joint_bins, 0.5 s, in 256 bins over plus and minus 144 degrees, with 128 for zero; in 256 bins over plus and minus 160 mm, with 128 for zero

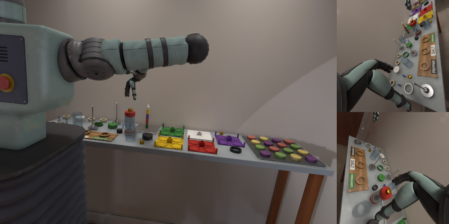R joints 54 98 -51 135 102 -52 31, 373 -245 1080, -2 2 -100, 77 64 0, 81, tips 13 -9 104, 20 85 105, 5 88 105. L joints 52 101 -50 136 101 -50 29, 368 255 1083, 0 0 -100, -77 64 0, 81, tips 13 10 103, 20 -89 104, 5 -90 105. Torso joints 318. Base. Camera -522 -515 1244, 97 9 -24, 11 -99 8

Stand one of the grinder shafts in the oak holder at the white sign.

133 107 125 115 133 123 133 124 128 143 128 128 114 128 128 113 128 128 128 128 128 128 128 128 255 128 128 128 128 128 128 128 128 128 128 128 128 128
